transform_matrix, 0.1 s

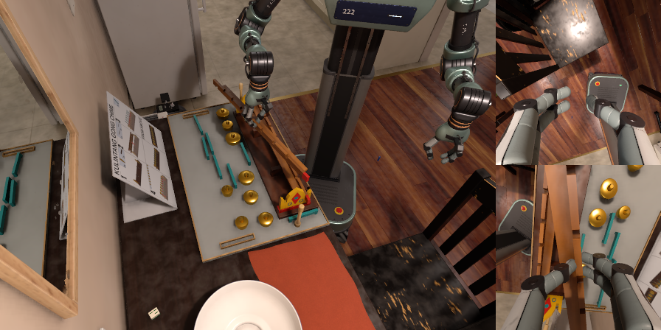R 309 -323 976, 4 -4 -100, 70 -71 6, 4, tips 0 -10 145, 12 10 147, -12 11 146. L 342 299 968, 0 4 -100, 0 -100 -4, 23, tips 0 20 146, 12 -19 146, -12 -19 147. Base. Camera 1174 -163 1800, -62 -13 -77, -21 98 0
right matrix: 0.710 0.703 0.045 0.309 0.704 -0.709 -0.044 -0.323 0.001 0.063 -0.998 0.976; gripper: 0.004; thumb: 0.000 -0.010 0.145; index: 0.012 0.010 0.147; middle: -0.012 0.011 0.146
left matrix: 1.000 -0.001 0.003 0.342 -0.001 -0.999 0.038 0.299 0.003 -0.038 -0.999 0.968; gripper: 0.023; thumb: 0.000 0.020 0.146; index: 0.012 -0.019 0.146; middle: -0.012 -0.019 0.147
base: 0.000 0.000 0.000

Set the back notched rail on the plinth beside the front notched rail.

right matrix: 0.830 0.557 0.035 0.300 0.558 -0.828 -0.056 -0.309 -0.002 0.066 -0.998 0.952; gripper: 0.000; thumb: 0.000 0.012 0.133; index: 0.012 -0.008 0.138; middle: -0.012 -0.005 0.139
left matrix: 1.000 -0.001 0.003 0.341 -0.001 -0.999 0.037 0.300 0.003 -0.037 -0.999 0.967; middle: -0.012 -0.019 0.146
base: 0.000 0.000 0.001
